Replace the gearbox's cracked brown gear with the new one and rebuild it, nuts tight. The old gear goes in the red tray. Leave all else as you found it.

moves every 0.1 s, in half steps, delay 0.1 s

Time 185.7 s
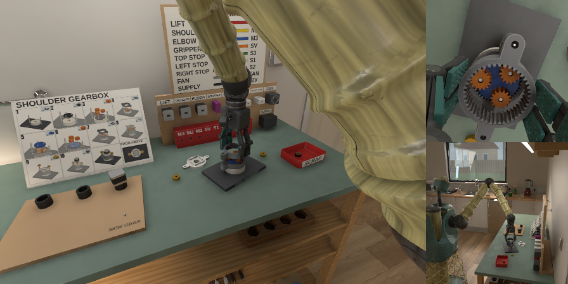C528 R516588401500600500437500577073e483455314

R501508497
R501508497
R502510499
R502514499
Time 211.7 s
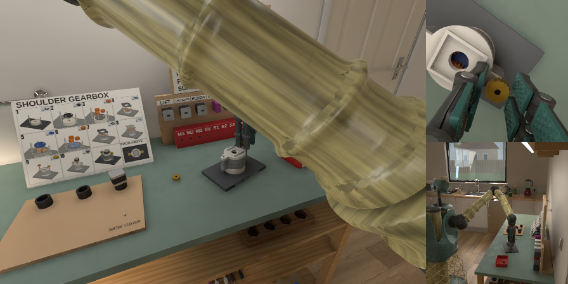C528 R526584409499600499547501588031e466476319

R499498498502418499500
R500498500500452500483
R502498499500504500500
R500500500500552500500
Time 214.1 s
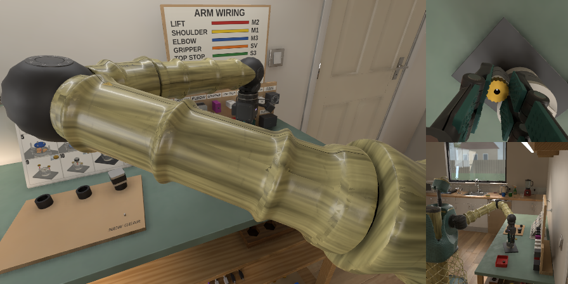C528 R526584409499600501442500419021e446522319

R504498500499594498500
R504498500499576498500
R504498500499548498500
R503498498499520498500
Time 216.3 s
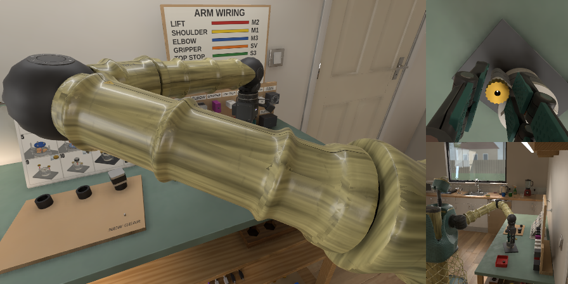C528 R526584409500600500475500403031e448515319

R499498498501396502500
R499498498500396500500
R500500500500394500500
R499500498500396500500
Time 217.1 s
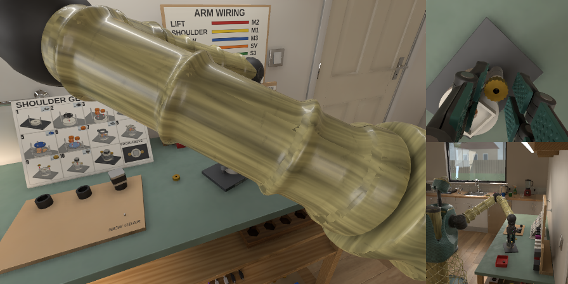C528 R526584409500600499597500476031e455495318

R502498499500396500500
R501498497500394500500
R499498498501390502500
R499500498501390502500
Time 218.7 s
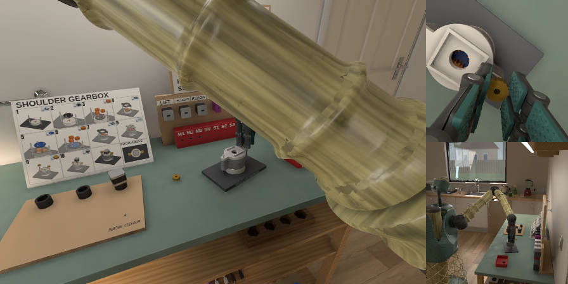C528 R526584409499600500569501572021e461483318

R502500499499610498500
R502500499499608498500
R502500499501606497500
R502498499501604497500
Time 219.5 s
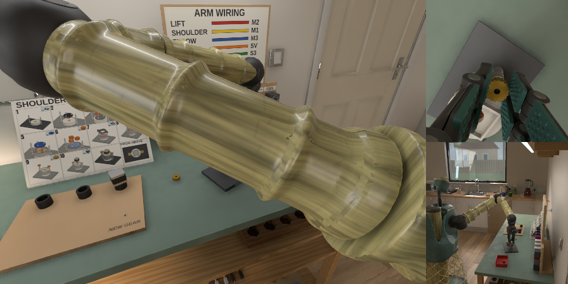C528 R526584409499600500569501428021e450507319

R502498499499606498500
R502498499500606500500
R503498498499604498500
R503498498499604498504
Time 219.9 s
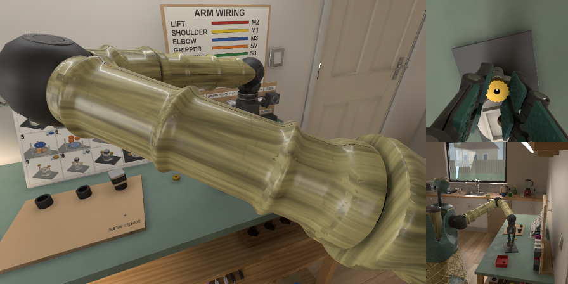C528 R526584409499600501497501400021e448516319

R503498498499604498500
R504498500500604500500
R504498500499604498500
R504498500499594498500
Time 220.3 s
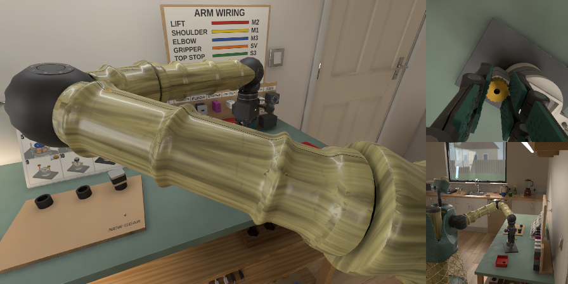C528 R526584409500600500427500431021e446524320

R503498498501576497500
R503498498502548499500
R503498498500520500500
hold
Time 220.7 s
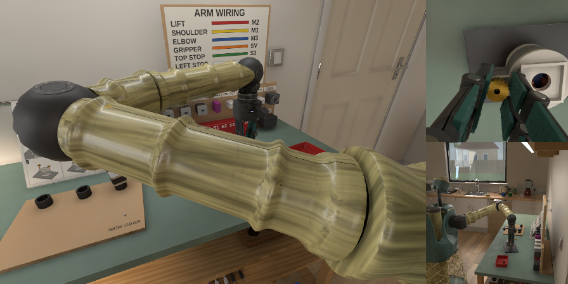C528 R526584409500600500404500473021e445527320

hold
R502498499500500500500
hold
hold
hold
R502498499500500500500
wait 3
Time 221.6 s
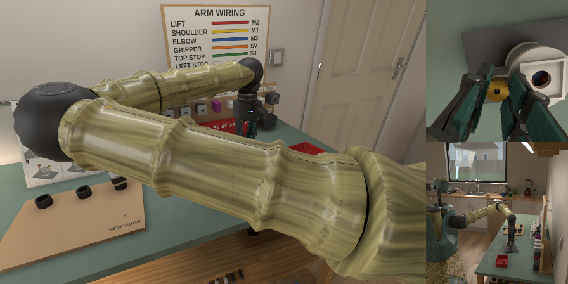C528 R526584409500600500403500474021e445528320

R502498499500472500510
R504498500500444500500
R503498498500420500500
R502498499500404500500
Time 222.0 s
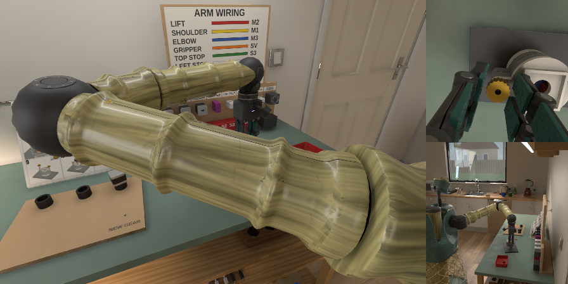C528 R526584409500600500419500441031e446524320

R499498498500398500500
R500498500502396499500
R500500500501396502500
R501500497500396500500
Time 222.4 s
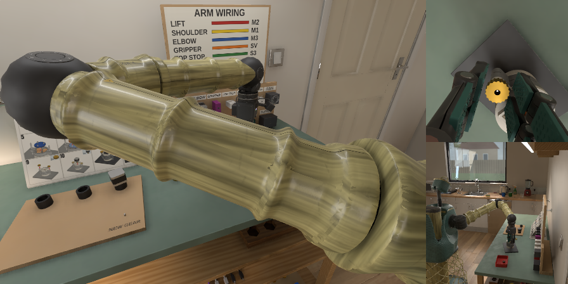C528 R526584409500600500484500401031e448515319

R501498497500396500500
R499498498500396500500
R500498500501396502500
R499498498501396502500e512462497
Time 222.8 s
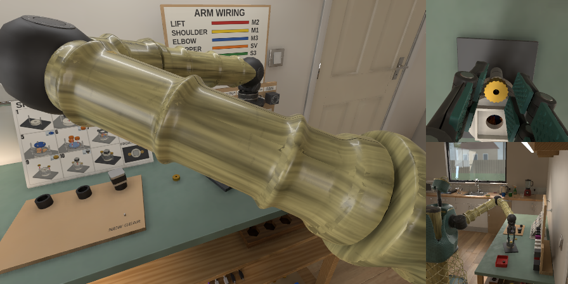C528 R526584409499600500559500419031e451506319

R501498497500396500500
R499500498502396499500
R500500500501394502500
R502498499500394500500
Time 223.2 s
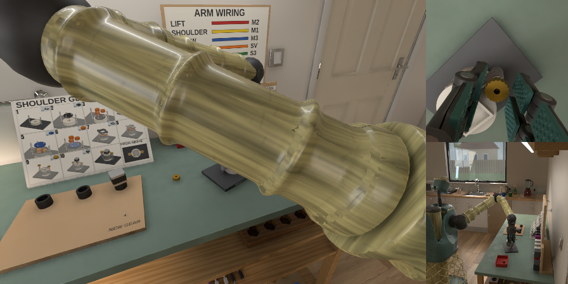C528 R526584409499600500597501476031e453499318

R502498499500396500500
R499498498500394500500
R499498498501390502500
R501498497501390502500
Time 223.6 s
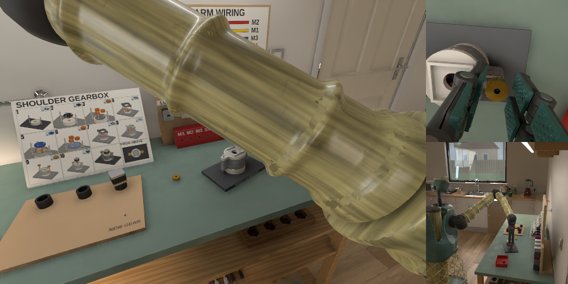C528 R526584409499600499579501562031e461484319

R501498497500390500500
R500498500502392499500e548434501
R498498501502398499500
R499498498500418500500
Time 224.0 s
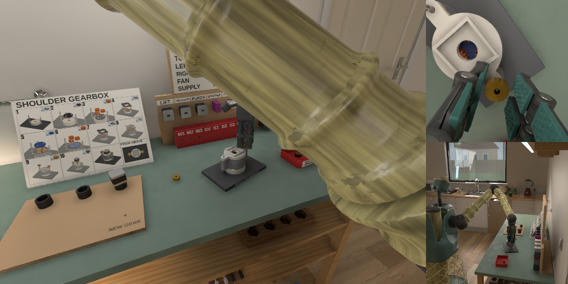C528 R526584409500600500510500600031e471470319

R501498497500452500482
R502500499500504500500
R500500500500552500500
R499500498500586500500
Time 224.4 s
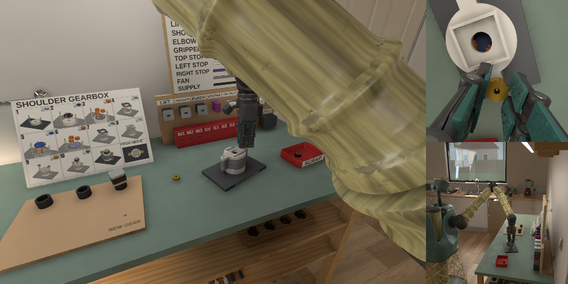C528 R526584409500600500499500600023e473467319

R501500497500606500500
R502500499500612500500
R502500499499610498500
R502500499499610498500
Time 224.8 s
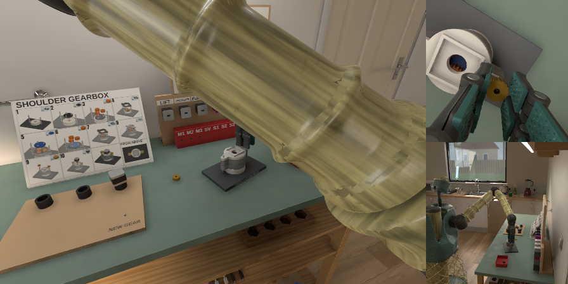C528 R526584409499600499577501564022e461483319

R502500499499610498500
R502500499501608497500
R502500499501604497500
R502498499502604499500
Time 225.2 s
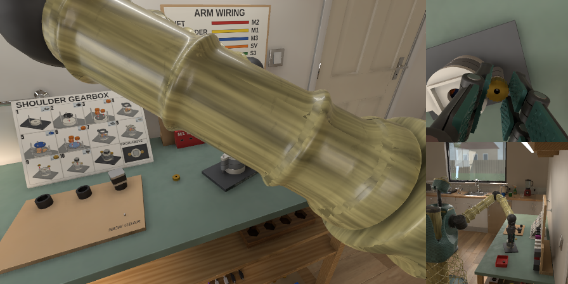C528 R526584409499600500599500489021e454496318

R502498499500606500500
R502498499500604500500
R502498499499604498500
R502498499499604498500
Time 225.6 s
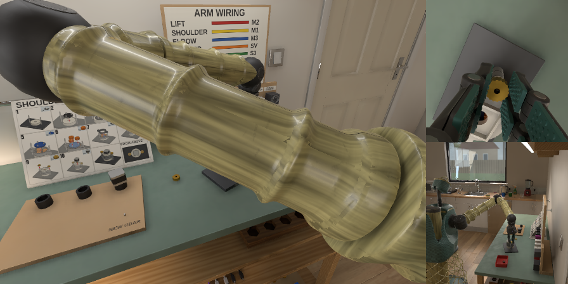C528 R526584409499600500562501421021e450507319

R502498499501604497500
R502498499501604497504
R502498499500606500500
R503498501500604500500
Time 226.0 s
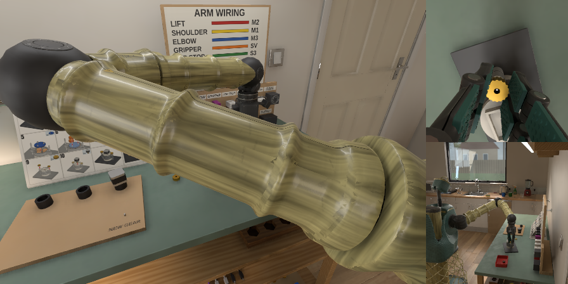C528 R526584409500600500487500401021e448516319

R503498501499604498500
R503498501499604498500
R503498501502604499500
R504498500502594499500
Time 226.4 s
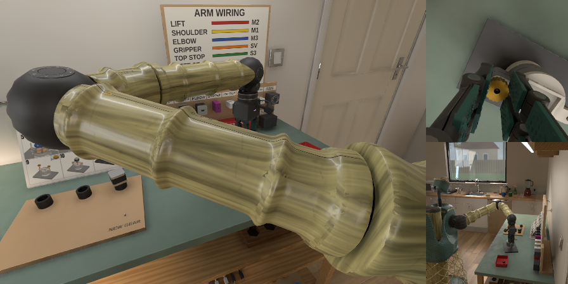C528 R526584409500600500421500439021e446524320

R503498501499576498500
R503498501499548498500
R504498500502520499500
R504498500502504499500
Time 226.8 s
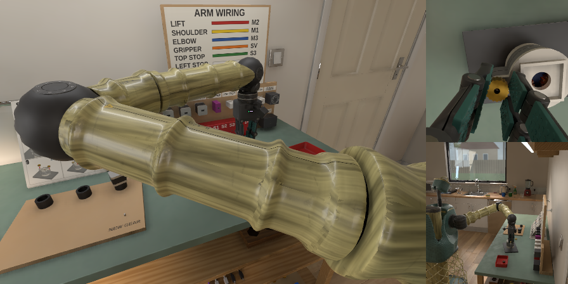C528 R526584409500600500404500473021e446528320

hold
R502498499500500500500
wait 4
R502498499500500500500
hold
hold
hold
R502498499500472500510
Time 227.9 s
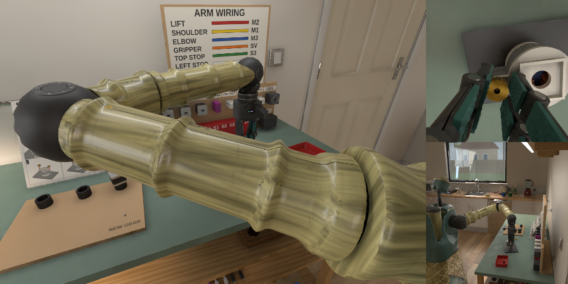C528 R526584409500600500403500474021e445528320

R504498500500444500500
R504498500500420500500
R500498500502404499500
R499498498500396500500
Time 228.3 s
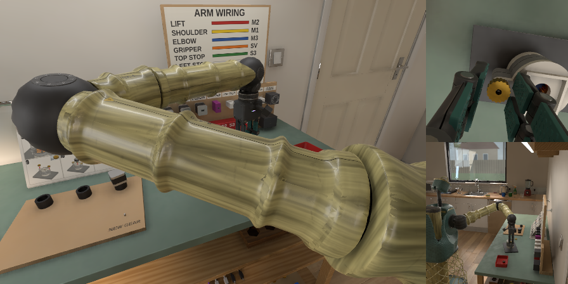C528 R526584409500600500419500441031e446524320

R501498497500396500500
R502500499501396502500
R500500500501396502500
R499498498500396500500
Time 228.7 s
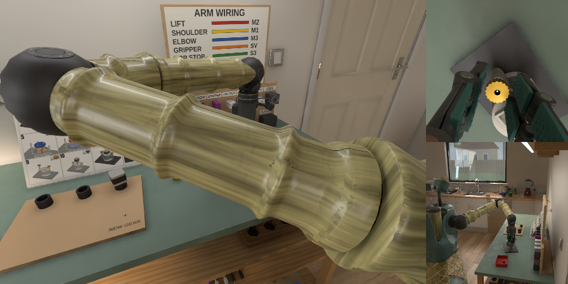C528 R526584409499600500494500400031e449513319

R499498498502396499500
R499498498502396499500
R499498498500396500500
R501498497500396500500e516458500
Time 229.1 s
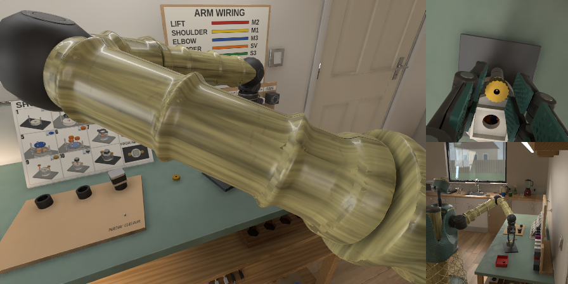C528 R526584409500600500567500426031e451504318

R502498499500394500500
R499498498500394500500
R500498500500396500500
R502498499501396502500
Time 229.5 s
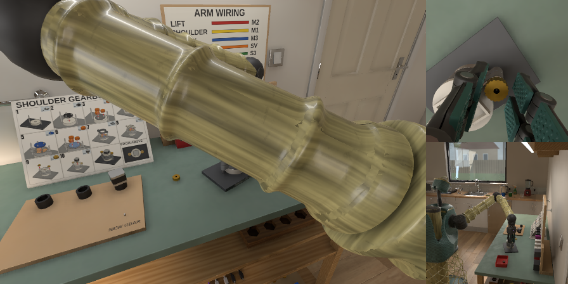C528 R526584409500600500600500496031e456493318

R501500497501394502500
R499500498500392500500
R499498498500390500500
R500498500500390500500
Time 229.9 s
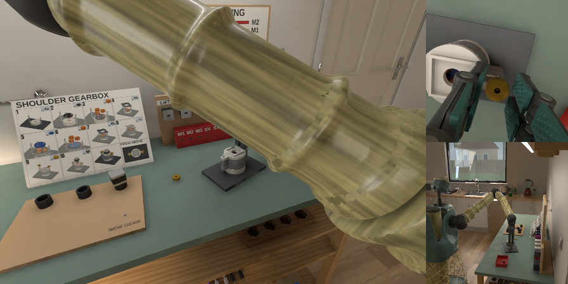C528 R526584409500600499572501569031e463480319

R502498499500390500500
R499498498500398500500
R499498498500418500500
R499498498500452500483
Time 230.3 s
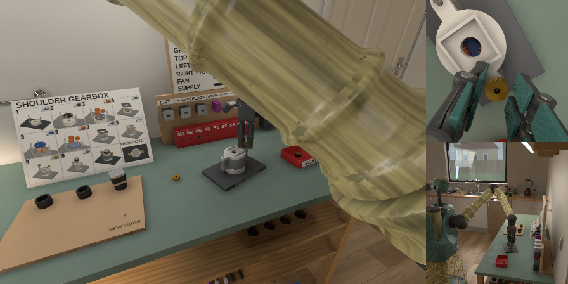C528 R526584409500600499502501600031e473468320

R499498498500506500500
R502500499500552500500
R502500499500586500500
R502500499500606500500
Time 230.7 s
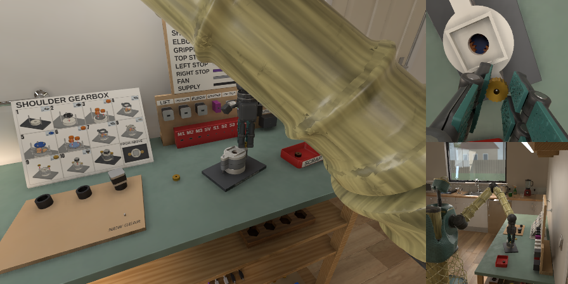C528 R526584409500600499515501599023e468473319

R502500499499612498500
R502500499499612498500
R503500498501612497500
R502500496501610497500
